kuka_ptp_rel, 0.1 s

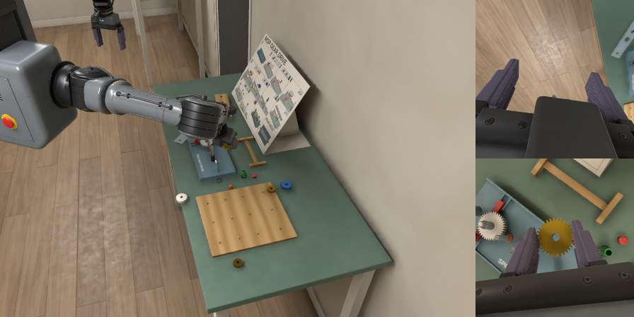R joints 73 102 -106 119 -26 -22 -77, 388 -522 109, 54 -8 -84, -16 -99 0, 45. L joints 124 4 -115 77 -77 38 160, 529 20 372, 0 0 -100, 0 -100 0, 94. Torso joints 609. Base. Camera -751 -927 1067, 72 23 -65, 31 -95 0

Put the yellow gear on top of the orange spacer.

R: PTP_REL {A1 -0.36, A2 -1.61, A3 0.69, A4 1.24, A5 -0.20, A6 -0.56, A7 -0.91}
R: GRIP(35.4)
